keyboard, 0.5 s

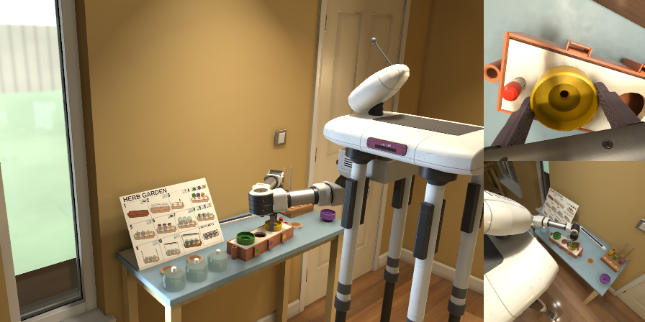R 165 825 1845, 0 100 0, -22 0 -98, 77. Base. Camera 900, 1 28 96, 100 -3 0

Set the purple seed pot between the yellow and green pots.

> d1 r14 w1 z11
